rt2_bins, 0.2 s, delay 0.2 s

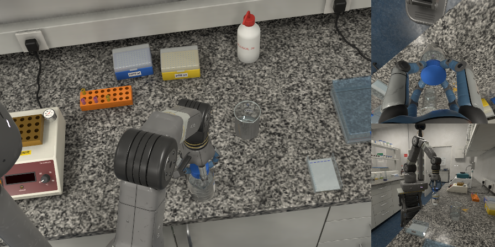R 357 132 138, 0 0 -100, 58 81 0, 40, tips 0 -26 122, 27 0 122, 0 28 122, -26 0 122. Camera -98 -324 1283, 39 41 -83, 64 -77 -8

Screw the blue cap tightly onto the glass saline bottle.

0 128 128 127 127 129 51 203 128 128 128 128 128 128 128 128 128 128 128 128
